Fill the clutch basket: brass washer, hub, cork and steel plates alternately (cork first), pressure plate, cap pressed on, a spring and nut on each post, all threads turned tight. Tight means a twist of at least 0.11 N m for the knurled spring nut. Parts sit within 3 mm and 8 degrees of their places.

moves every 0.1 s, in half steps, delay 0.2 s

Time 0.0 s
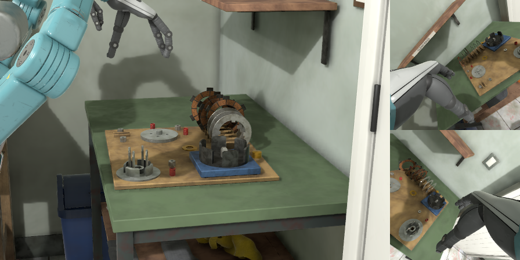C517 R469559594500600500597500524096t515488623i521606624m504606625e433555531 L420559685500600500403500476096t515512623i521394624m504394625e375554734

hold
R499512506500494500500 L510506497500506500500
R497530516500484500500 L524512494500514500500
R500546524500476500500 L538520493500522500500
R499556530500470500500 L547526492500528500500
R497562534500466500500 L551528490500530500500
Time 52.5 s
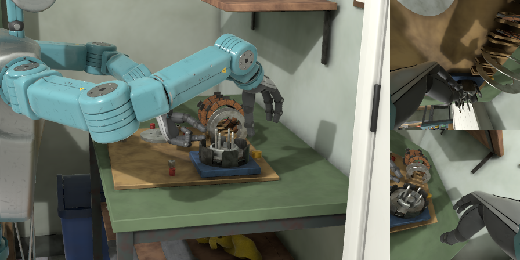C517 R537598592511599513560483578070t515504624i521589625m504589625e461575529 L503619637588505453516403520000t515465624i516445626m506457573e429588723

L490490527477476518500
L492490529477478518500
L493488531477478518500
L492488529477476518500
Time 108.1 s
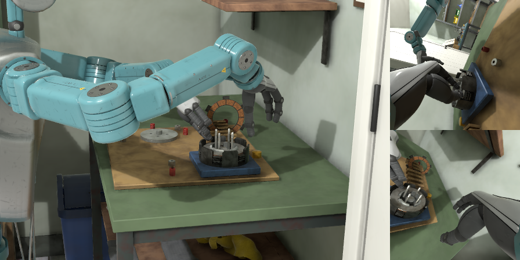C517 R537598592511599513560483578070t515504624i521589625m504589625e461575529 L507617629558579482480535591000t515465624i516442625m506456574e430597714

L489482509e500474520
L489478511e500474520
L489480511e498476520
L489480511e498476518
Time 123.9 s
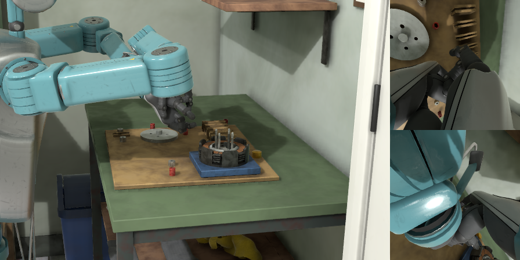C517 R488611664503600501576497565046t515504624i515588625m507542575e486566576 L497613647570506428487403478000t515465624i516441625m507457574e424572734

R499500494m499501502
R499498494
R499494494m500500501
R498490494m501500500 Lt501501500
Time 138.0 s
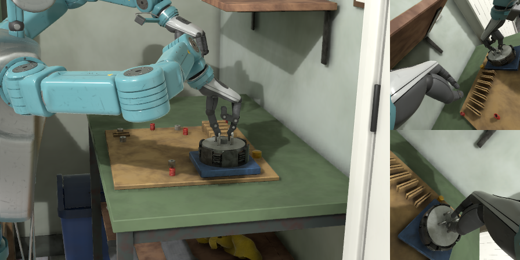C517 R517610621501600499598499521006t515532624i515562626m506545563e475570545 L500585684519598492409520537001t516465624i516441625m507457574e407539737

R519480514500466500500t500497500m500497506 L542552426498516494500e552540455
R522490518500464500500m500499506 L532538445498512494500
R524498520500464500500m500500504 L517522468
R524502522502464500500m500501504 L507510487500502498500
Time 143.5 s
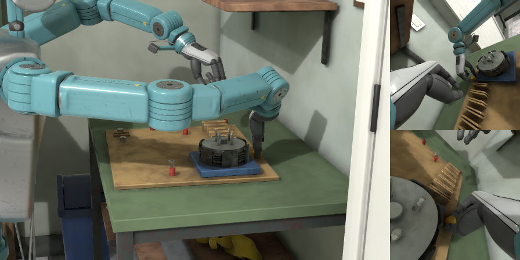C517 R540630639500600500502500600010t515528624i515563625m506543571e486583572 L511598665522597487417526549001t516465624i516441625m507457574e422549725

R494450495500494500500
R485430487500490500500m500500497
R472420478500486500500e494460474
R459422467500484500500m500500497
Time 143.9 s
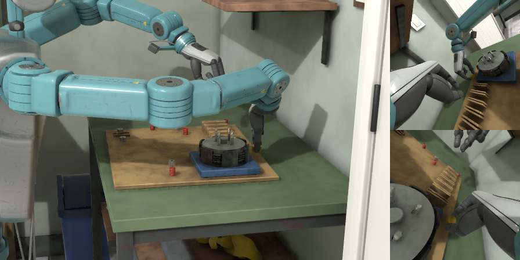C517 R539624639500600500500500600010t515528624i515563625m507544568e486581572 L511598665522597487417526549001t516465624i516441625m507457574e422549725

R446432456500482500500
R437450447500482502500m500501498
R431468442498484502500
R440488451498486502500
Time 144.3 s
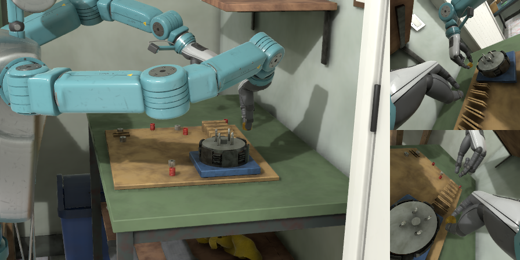C517 R530608632501600500488500599010t515528624i515563625m507544565e484574563 L511598665522597487417526549001t516465624i516441625m507457574e422549725

R461506469500490502500
R481514486500494502500
R494508495
hold
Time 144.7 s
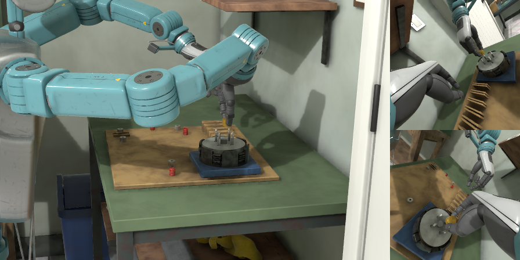C517 R518604622500600500478500598010t515528624i515563625m507545564e479574551 L511598665522597487417526549001t516465624i516441625m507457574e422549725

hold
hold
hold
R500508500
R498516500
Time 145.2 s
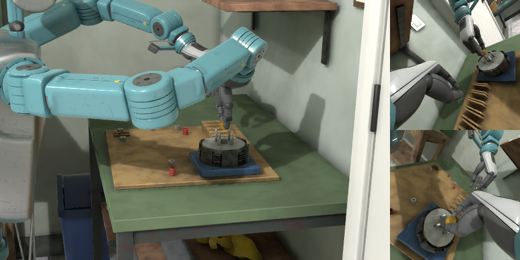C517 R517605621500600500477500597010t515528624i515563625m507545564e478575550 L511598665522597487417526549001t516465624i516441625m507457574e422549725

R498520500
R500518500e498500496
R500518500
R500518500502500498500
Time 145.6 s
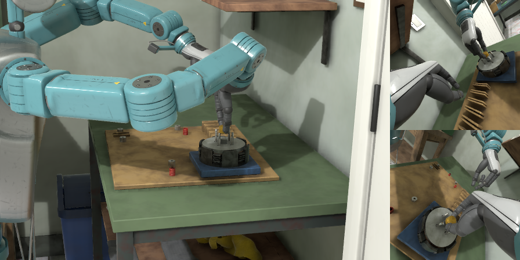C517 R517609621500600499477501597010t515528624i515563625m507545564e478576550 L511598665522597487417526549001t516465624i516441625m507457574e422549725

R500520500
R500518500500500500500
R500516500
R500512500
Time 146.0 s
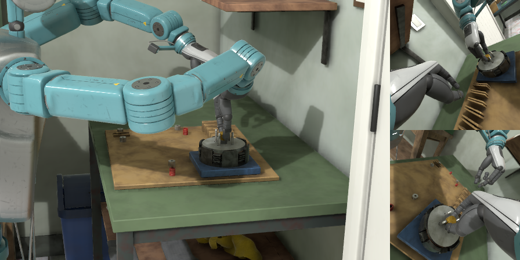C517 R517613621500600500477500597010t515528624i515563625m507545564e478577548 L511598665522597487417526549001t516465624i516441625m507457574e422549725

R500506500
hold
hold
Rt500505499i501496499
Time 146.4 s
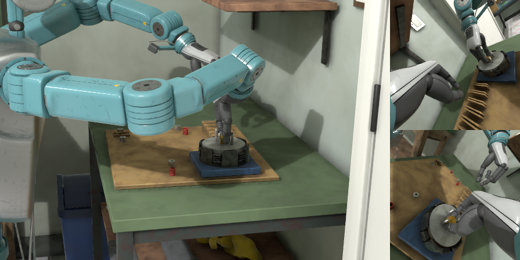C517 R517615621500600500477500597010t515529624i515563625m507545564e478578548 L511598665522597487417526549001t516465624i516441625m507457574e422549725

Rt499500500i500499500
Rt500499500i500501500
Rt500498500i500502500
Rt500498500i500502500
Rt500497500i500503500
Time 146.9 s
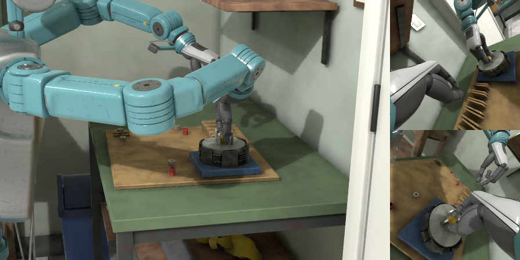C517 R517615621500600500477500597013t515527625i515564626m507545564e478578548 L511598665522597487417526549001t516465624i516441625m507457574e422549725

Ri500503500m500500501
Rt500499500i500503500m500499505
Rm500500506
Rm500500506
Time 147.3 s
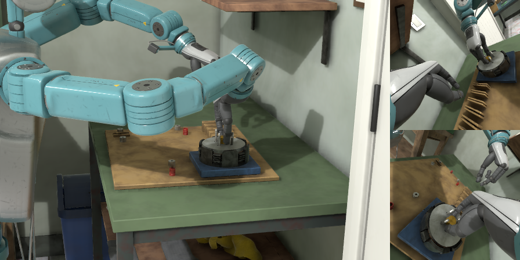C517 R517615621500600500477500597017t515524625i515568626m507545564e478578548 L511598665522597487417526549001t516465624i516441625m507457574e422549725

R500496500m500500505
R500486500m500499504
R500478500m499500503
R500478500
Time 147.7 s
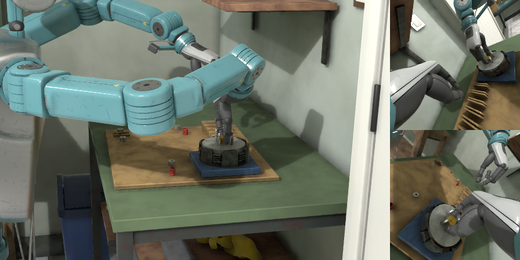C517 R517614621500600500477500597017t515524625i515569626m507544572e478578548 L511598665522597487417526549001t516465624i516441625m507457574e422549725

R500484500
R500492500m500500501
hold
hold
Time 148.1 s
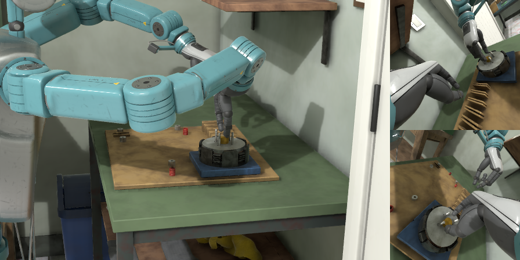C517 R517610621500600500477500597017t515524625i515569626m506544574e478576549 L511598665522597487417526549001t516465624i516441625m507457574e422549725

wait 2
Rt500506500i500493500
Rt500512500i500488500
R502498500t500504499i500495499
Rt500501500i500497500
R500500500t500504500i500497500
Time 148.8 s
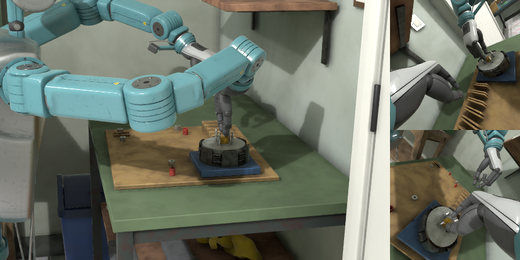C517 R517610621500600500477500597006t515532625i515561626m506544574e478576549 L511598665522597487417526549001t516465624i516441625m507457574e422549725

Rt501503499i501496499
Rt501507498i501492497m500500497
Rt500501500i500499500m500499500
Rt500502500i500498500m500500499
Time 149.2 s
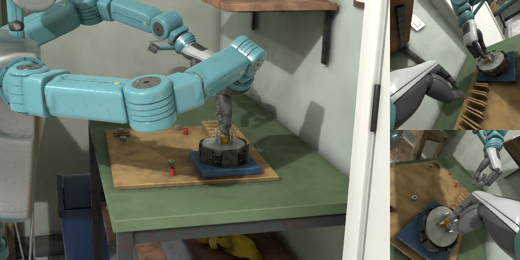C517 R517610621500600500477500597002t515534624i516558626m506544574e478576549 L511598665522597487417526549001t516465624i516441625m507457574e422549725

Rt500505499i501496499m500500498
R500502500t500500501i500502501m500500501
R500504500t500499500i500501500m500500501
R500506500t500503499i500497499m500500499
R500510500t500499501i500502501m500500501
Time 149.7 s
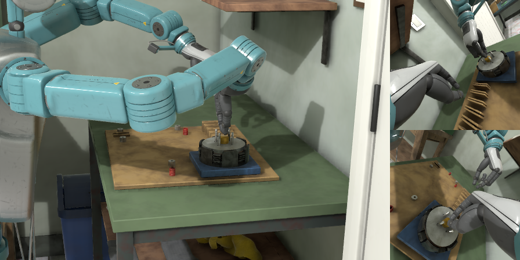C517 R517610621500600500477500597000t516539623i517553624m506544572e478576549 L511598665522597487417526549001t516465624i516441625m507457574e422549725

R500512500i499503501
R500514500
R500518498t500499500i499503501
R500524498
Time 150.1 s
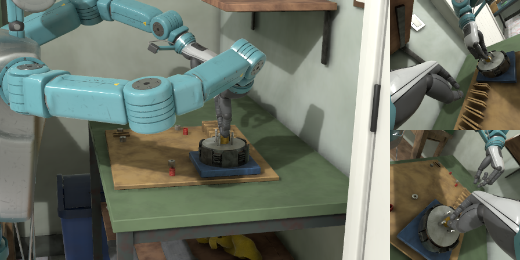C517 R517612621500600500477500597000t515537624i516555625m506543574e478577549 L511598665522597487417526549001t516465624i516441625m507457574e422549725

R502528498t500499500i499504501
R502532498i499506502
R502534498i499507502
R502536496i499508502
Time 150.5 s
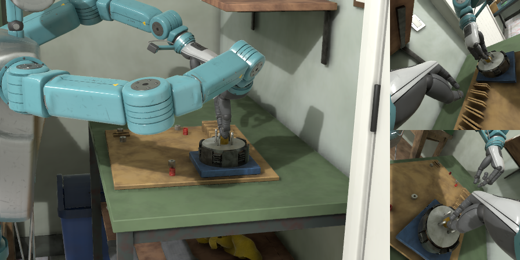C517 R517612622501600501477499597000t515536625i517553624m506543574e478577548 L510598665523597487417526549001t516465624i516441625m507457574e422549725

hold
Ri499509503
R502536496i498510503
Ri498511503
Ri498512503
R502528496t499496499i497518503
R502514496t500496499i497519503
R502498498t500495499i497520503e502490504
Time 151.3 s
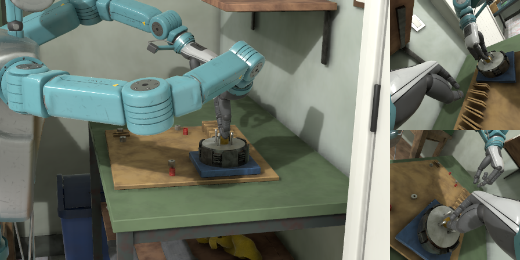C517 R517612622501600502477498597000t515536625i517553624m506543575e478578548 L510598665523597487417526549001t516465624i516441625m507457574e422549725

R500484502t500498500i497519503e500484502 L502500500
R498470502t500500501i500501500
R498470500i501491499
R502480500i501489499
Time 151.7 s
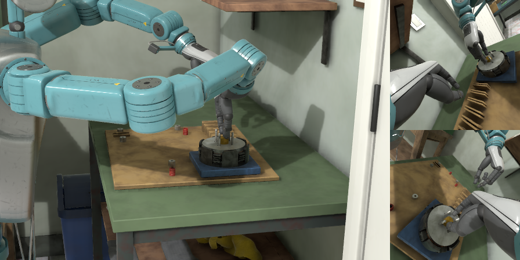C517 R518611621500600500477500597011t515532623i514572627m506543575e478576549 L511598665522597487417526549001t516465624i516441625m507457574e422549725

hold
hold
hold
hold
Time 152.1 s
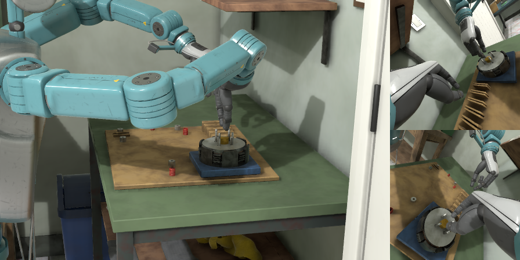C517 R517607621500600500477500597006t515532625i515563626m506543574e478574549 L511598665522597487417526549001t516465624i516441625m507457574e422549725

hold
Rt500499500i500502500
Rt500490502i500513502m499501511
Rt500474502i503527502m498512532
Rt500463500i506534500m498541547
Rt500466497i505529497m500554538
Ri506518496m502548517
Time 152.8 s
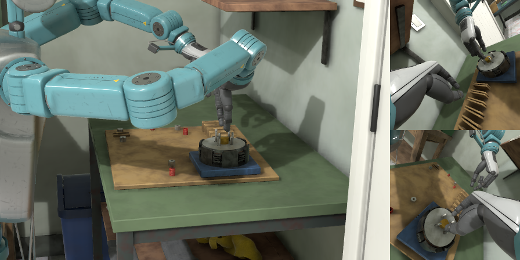C517 R517607621500600500477500597023t515522626i516575628m505544588e478574549 L511598665522597487417526549001t516465624i516441625m507457574e422549725

Rm502527502
Rm501512499
hold
hold
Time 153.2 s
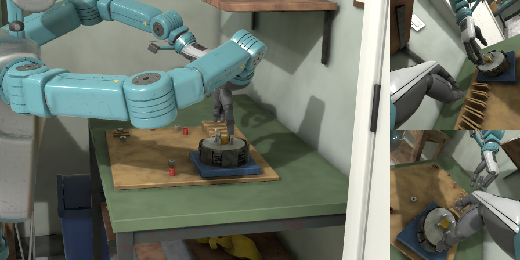C517 R517607621500600500477500597096t515489623i523603625m506601626e478574549 L511598665522597487417526549001t516465624i516441625m507457574e422549725

R483500493500490500500t500509501i500497500m500495500
R469502489500478500500t500515501i500491500m500489500
R458506481500472500500t500515501i500490500m500488500
R454512478500468500500t500513500m500488500
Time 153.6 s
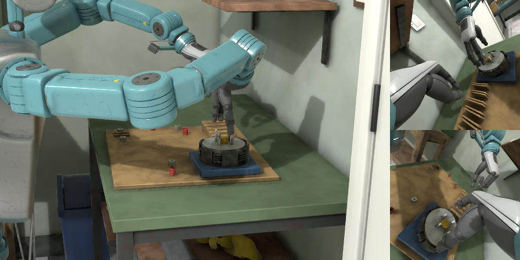C517 R517607621500600500476500597096t515489623i523603625m506606625e478575549 L511598665522597487417526549001t516465624i516441625m507457574e422549725

R452516474500464502500t500513500i501493499m500488500
R452518474500464502500t500514500i501490500m500488500
R454520474500464502500t500513500i500489500m501488500
R456522474500464500500t500510500i500488500m501488500
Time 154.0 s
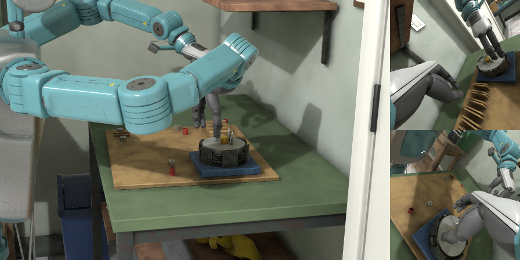C517 R507609616500600500452500588066t515509624i524591626m506589625e476576545 L511598664522597487417526549001t516465624i516441625m507457574e422549725

R455522472500464500500t500509500i500488500m500488500
R455522472498466500500t500508500i500488500m500488500
R457524471498466502500t500499500i500499500m500499500e489500485
R460522473500466502500t501505499i499497499m500497499
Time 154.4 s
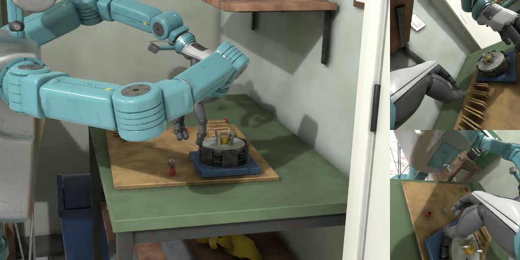C517 R497613610500600501431500572037t515522624i524576626m507574625e473579541 L511598665522597487417526549001t516465624i516441625m507457574e422549725

R470516480500474500500t500503500i500495500m500497500
R481512488500484500500t500502500i500496500m500497500
R492506495t500505499i500496499m500496499
Rt500499500i500499500m500499500
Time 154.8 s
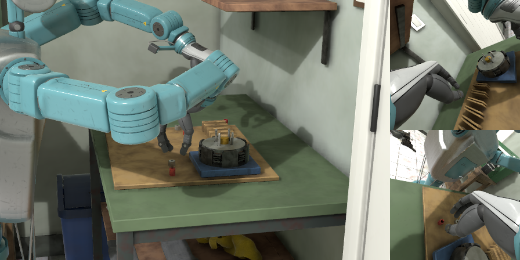C517 R488618605500600500416500554026t515527624i524569625m507568625e471579538 L511598665522597487417526549001t516465624i516441625m507457574e422549725

R500500500t500503500i500498500m500498500
Rt500499501i500500501m500500501
Rt500502500i500499500m500499500
Rt500499500m500501500
Rt500499500
hold
R500504500t500499500
R500520500498500500500
